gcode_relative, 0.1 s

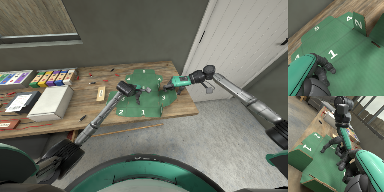R 467 -147 84, 1 34 -94, 1 94 34, 32, tips 15 14 108, 16 79 109, 6 44 74, -10 40 66, -21 39 60. L 483 36 16, -2 -13 -99, -99 13 0, 51, tips 16 -1 124, 15 -89 125, 6 -44 74, -10 -40 66, -21 -39 60. Base. Head 1 50. Camera 93 0 533, 62 1 -79, 2 -100 0

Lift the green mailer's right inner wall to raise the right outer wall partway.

T1 G91 G1 X0.1 Y18.2 Z6.5 A-0.6 B-0.1 C0.0 S31.8
T2 G91 G1 X0.0 Y0.0 Z0.0 A0.0 B0.0 C0.0 S60.5
T2 M100 (thumb) -0.1 1.8 -0.4
T2 M100 (index) 0.4 -1.2 0.2
